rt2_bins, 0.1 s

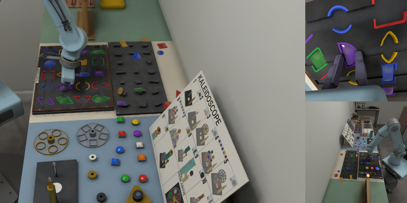R 332 -171 826, -18 14 -97, 58 81 0, 27. Base. Camera -188 -1061 1672, 56 48 -68, 71 -70 8

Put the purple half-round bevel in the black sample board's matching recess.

0 128 128 135 128 128 127 159 128 128 128
